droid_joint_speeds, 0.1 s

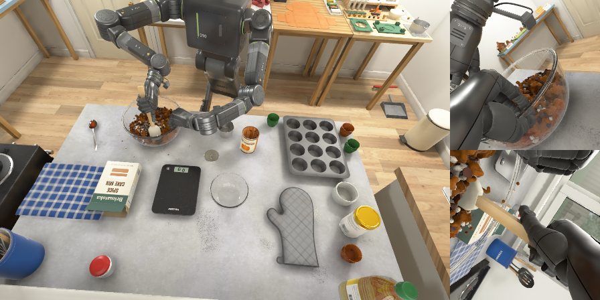R joints 91 32 -102 109 16 -73 8, 584 -122 202, 74 -59 -31, 55 81 -20, 0, tips 62 99 76, 23 45 60, 5 45 54, -12 41 47, -28 38 44. L joints 52 12 -31 62 93 -92 -74, 496 18 103, -11 -41 -91, 24 88 -42, 0, tips 16 -40 123, 20 -54 125, 2 -50 125, -12 -48 122, -27 -53 109. Torso joints 382. Base. Camera 1067 416 865, -55 -17 -82, -35 94 4

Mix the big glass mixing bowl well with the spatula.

[0.30, 0.27, -0.05, 0.56, 0.11, -0.26, 0.12, 1.00, 0.000, 0.000, 0.000, 0.000, 0.000, 0.000, 0.000, 0.000, 0.000, 0.000, 0.000, 0.000, 0.000, 0.000, 0.000, -0.02, 0.00, 0.00, 0.01, 0.00, 0.01, -0.01, 1.00, 0.000, 0.000, 0.000, 0.000, 0.000, 0.000, 0.000, 0.000, 0.000, 0.000, 0.000, 0.000, 0.000, 0.000, 0.000, 0.008, 0.000, 0.000, 0.00]
